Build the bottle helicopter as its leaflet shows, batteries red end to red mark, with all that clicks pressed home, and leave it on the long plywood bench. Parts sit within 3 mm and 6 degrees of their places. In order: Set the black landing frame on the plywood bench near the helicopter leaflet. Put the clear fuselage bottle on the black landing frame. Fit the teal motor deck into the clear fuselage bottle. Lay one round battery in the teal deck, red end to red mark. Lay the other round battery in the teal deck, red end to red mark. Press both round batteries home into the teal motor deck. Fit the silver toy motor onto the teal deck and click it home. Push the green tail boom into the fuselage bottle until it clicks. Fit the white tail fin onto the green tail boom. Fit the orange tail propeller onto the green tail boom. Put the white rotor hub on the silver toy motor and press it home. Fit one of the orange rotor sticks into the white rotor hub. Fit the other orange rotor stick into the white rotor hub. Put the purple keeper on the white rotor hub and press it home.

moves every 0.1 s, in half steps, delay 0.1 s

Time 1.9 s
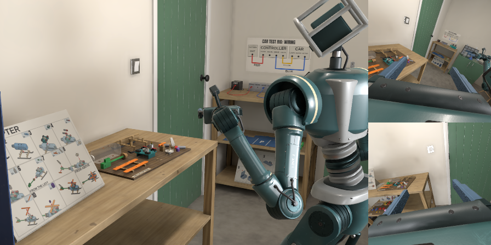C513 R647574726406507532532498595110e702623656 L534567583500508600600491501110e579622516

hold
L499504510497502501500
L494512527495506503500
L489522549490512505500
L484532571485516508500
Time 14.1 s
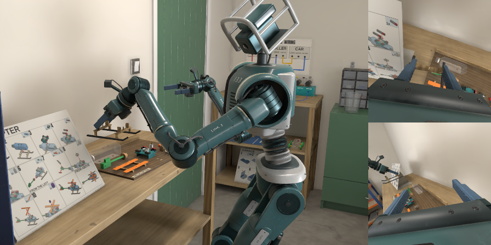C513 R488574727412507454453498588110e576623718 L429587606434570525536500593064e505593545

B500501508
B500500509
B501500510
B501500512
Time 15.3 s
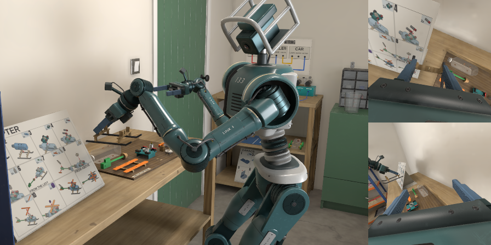C513 R477574716418507444444498583110e566623717 L432587589431570518525500597064e513593536

B500501518
B500501518
B501500518
B501500517
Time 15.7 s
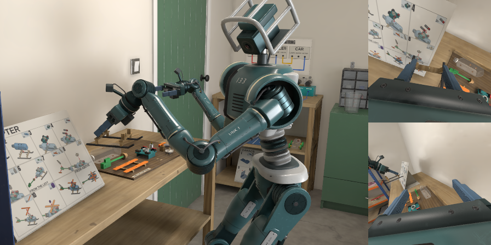C513 R472574709421507440439498579110e561623715 L434587580430570514520500598064e518593532

B500500517
B500501517
B500501516
B500500515
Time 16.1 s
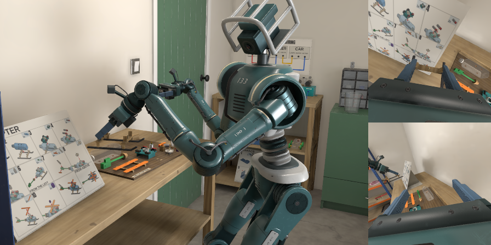C513 R467574703424507436435498576110e556623714 L436587572430570511515500599064e522593529

B500500514
B501500514
B501500513
B500500511
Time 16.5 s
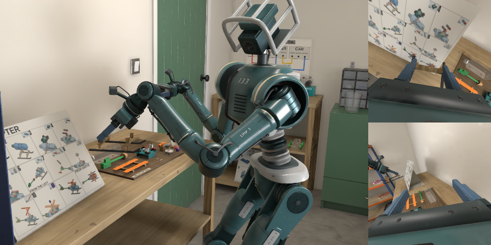C513 R464574698427507432432498573110e552623712 L438587566429570508511500599064e526593526

B500501509
B500501508
B500500508
B500500506
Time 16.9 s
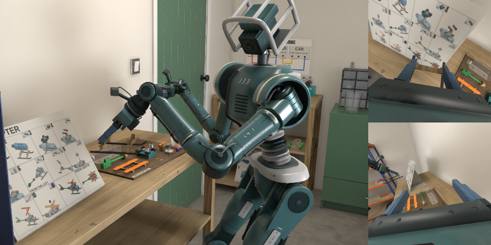C513 R462574694429507430430498571110e549623711 L440587562429570506508500600064e529593524

B500500504
B500500502
hold
hold
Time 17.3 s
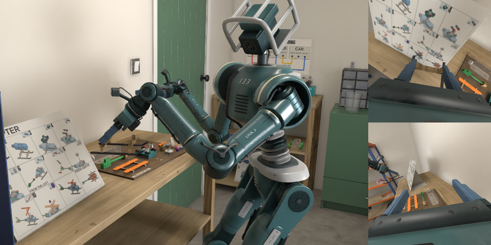C513 R461574693429507430429498571110e548623710 L440587560429570505507500600064e531593524

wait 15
L501510498500490500500
L499522496500478500500
L500538494500464500500e498504506
L502548492501454498500e496492499
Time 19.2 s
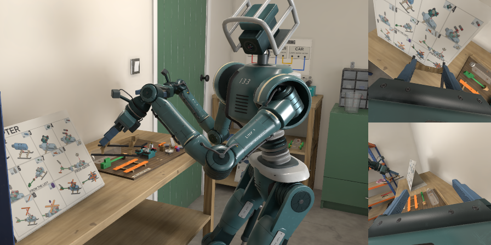C513 R461574693429507430429498571110e548623710 L440589560429570499499500600064e531594525

L504556489501446498500e489484501
L504560489501440498500e481478507
L505564489500438500500e474474515
L505562489500438500500e470472524
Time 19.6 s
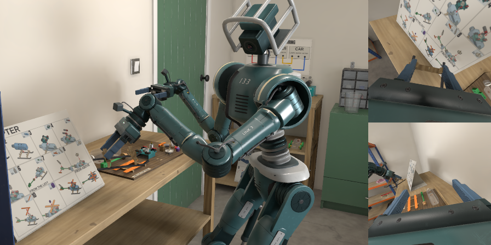C513 R461574693429507430429498571110e548623710 L441600558435571472461500592064e528591525

L507562490501438498500e467470534
L509562492503438499500e466472542
L511556493502444501500e469478545
L510548495500454500500e474484542
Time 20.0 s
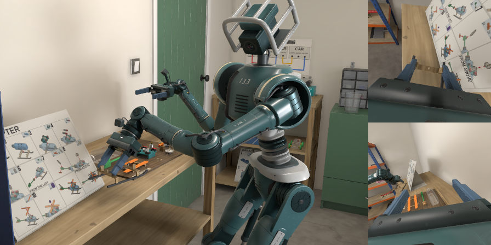C513 R461574693429507430429498571110e548623710 L442614555454570446424500565064e521585532

L505540497501470498500e482484530
L503532499503486499500e491490514
L500520500502496501500e497494503
Le501500498
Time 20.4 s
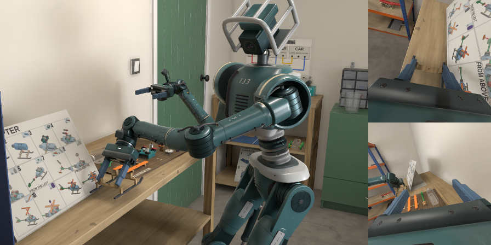C513 R461574693429507430429498571110e548623710 L444623554468570436411500545064e517582539

hold
hold
hold
L503500503
L506502506e499492497
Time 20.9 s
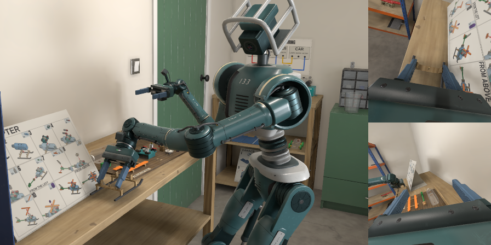C513 R461574693429507430429498571110e548623711 L444624554468570436411500545064e517582539

L508502509e496488499
L508502509e496488499
L505506506501500498500e498492499
L502510501e498494499
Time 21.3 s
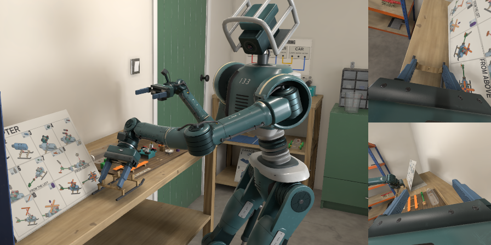C513 R461574693429507430429498571110e548623710 L445624556468570436411500545064e517580538

L500516500e497496503
L500518500e497496503
L500512500
hold
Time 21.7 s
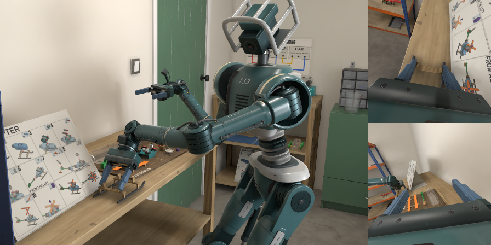C513 R461574693429507430429498571110e548623710 L445627556469570436410500545064e516579539

hold
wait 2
L500504500502500501511
hold
hold
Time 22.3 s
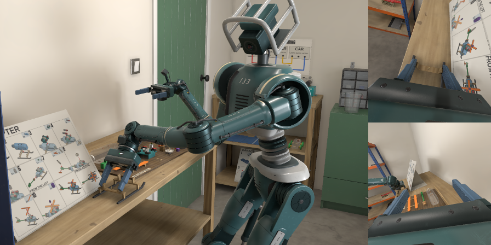C513 R461574693429507430429498571110e548623710 L445627556468570436410500545073e516579539

hold
hold
hold
Re512494514
Re534482538
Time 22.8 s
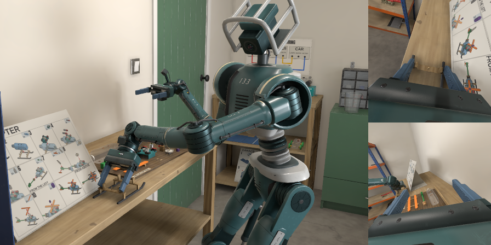C513 R461574693429507430429498571110e548623710 L445627556468570436411500545075e516579539

Re548470555
Re551462560
Re547456557
R501500498e544452553
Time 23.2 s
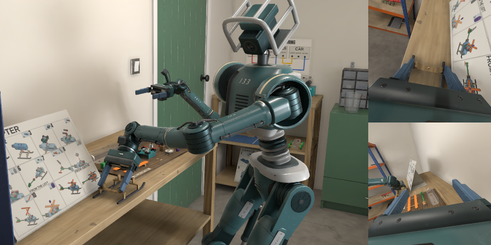C513 R461574693429507430429498571110e556618721 L445627556468570436411500545075e516579539

Re539450550
Re536448547
Re531446543
R500502500e526446537
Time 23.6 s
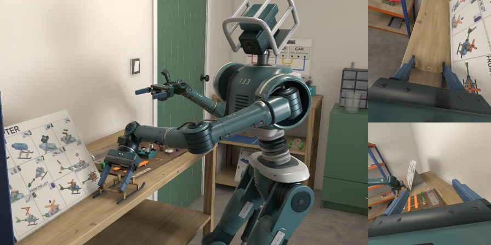C513 R461574693429507430429498571110e565607732 L445627556468570436411500545075e516579539

Re516464524
hold
hold
hold
Re495508494
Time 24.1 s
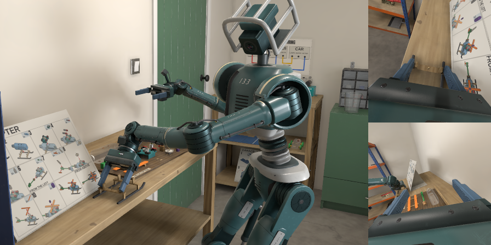C513 R461574693429507430430498571110e569599737 L445627556468570436411500545075e516579539

Re488524484
Re482536476
R500500500e480538471
Re484526478
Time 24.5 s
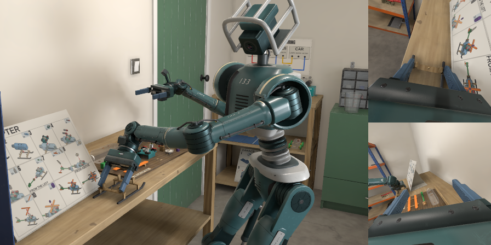C513 R461574693429507430430498571110e567604734 L445627556468570436411500545075e516579539

hold
hold
hold
R491510489503498497462 L500486500e494484498
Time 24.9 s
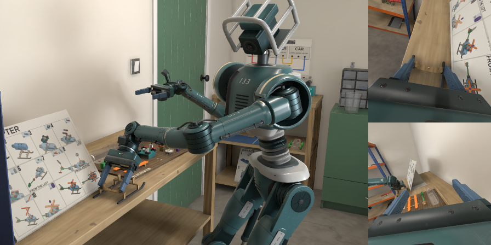C513 R461574693429507430429498571110e565607731 L445627556468570436411500545075e516579539

R482522478508496494500 L502468501e492464491
R471534466514494490500 L504450499499510502500e496446472
R462546455517492486500 L511444497499522502500e504436453
R453556443522492484500 L523450494497536501500e519434433
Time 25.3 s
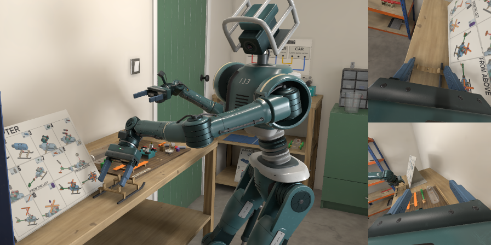C513 R457579689432514428427497569091e561604734 L446622556466570437412500547075e516572536

R450560438523490480500 L531460495497548501500
R451560437523490480500 L535464494497554501500
R452560439522490482500 L535464496497554501500
R455556448522492484500 L530466497499550504500
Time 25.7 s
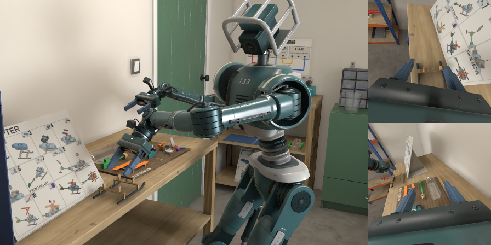C513 R447591675441534427422497562072e547591742 L452612555447568450432500573075e522561520

R461550458519494485500e423466491 L528470498499544504500
R460548460519494485500e428526463 L528472498499544502500
R455554450520492483500e418556439 L534468498499548502500
R453556443522492482500e413548429 L539464497499554504500
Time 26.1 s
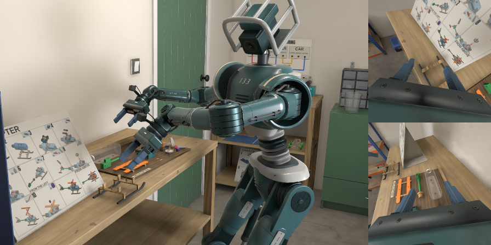C513 R438602665450552431418497557072e530585740 L458605554431567472462500592075e534556506

R456550447522492484500 L540462498501556504500
R464542455519492487500 L540462498501556504500
R474532469513494491500 L536464499500550506500
R483520480508498494500 L532470499499542504500
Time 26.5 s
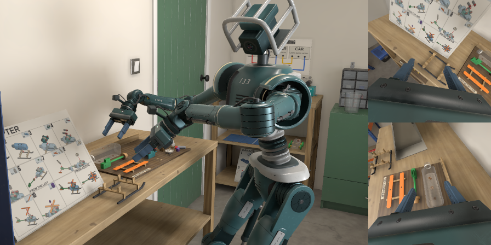C513 R429614654462567437414499551072e513593725 L467598554424565501502500600075e553553493

R492510491 L523480499499530502500
L515488500499520502500
R500500500500500500500 L506494500
hold
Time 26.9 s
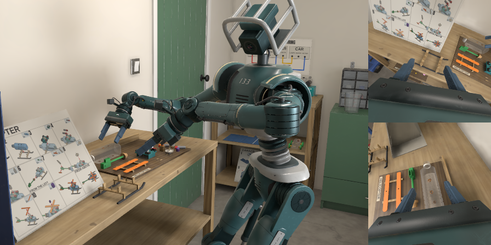C513 R426617651464571439413500550072e509594721 L472593554425564519526501597075e565551488

hold
R498502499
R495510494
R491520487
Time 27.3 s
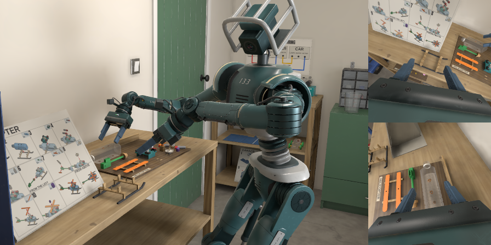C513 R426617651465571439413500550072e509594721 L473593554426564520527501596075e566551488

R488528479500498500500
R486534479
R492534485
R496530492
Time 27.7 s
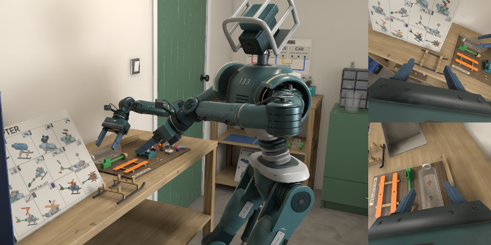C513 R424623647465571438413500549072e508596717 L473593553426564520526501596075e566551488

R499526497
R500522500
R500512500
R500504500
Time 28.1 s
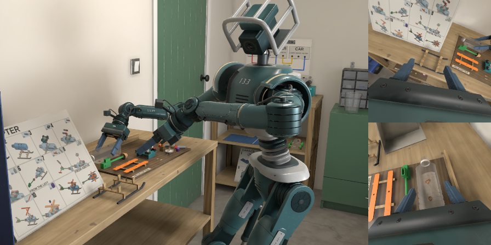C513 R424628646465571438413500549072e508598716 L473593554426564520526501596075e566551488

hold
R500500500500500500497
hold
R500500500500500500497
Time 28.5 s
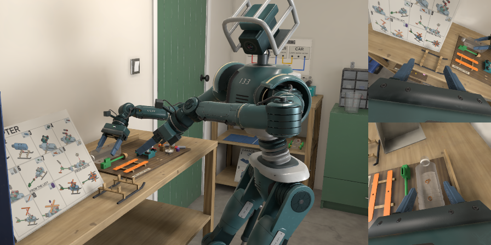C513 R424629646465571438413500549069e508598716 L473593554426564520526501596075e566551488

hold
R500500500500500500497
hold
R500500500500500500497
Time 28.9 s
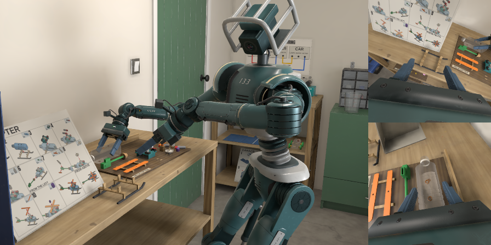C513 R424629646465571438413500549063e508598716 L473593554426564520526501596075e566551488

hold
R500500500500500500497
hold
R500500500500500500497
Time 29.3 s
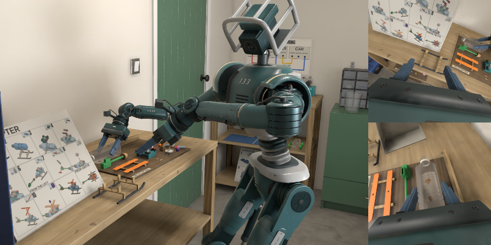C513 R424629646465571438413500549057e508598716 L473593554426564520526501596075e566551488

hold
R500500500500500500497
hold
hold
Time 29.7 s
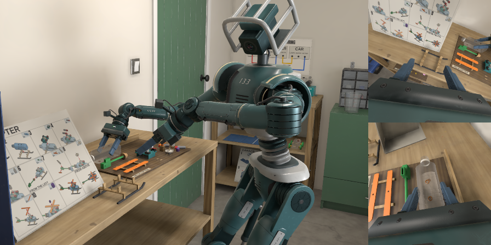C513 R424629646465571438413500549052e508598716 L473593554426564520526501596075e566551488

R500500500500500500497
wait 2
R500482500
R500460500
R500432500
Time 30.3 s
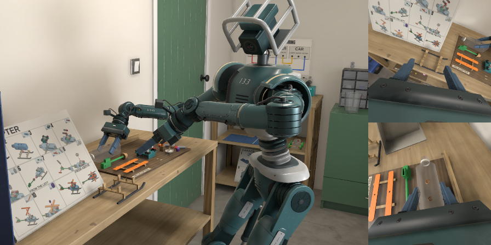C513 R423626646465571438413500549051e508598716 L473593554426564520526501596075e566551488

R503416497
R508406481
R512412460500498500500
R522438429
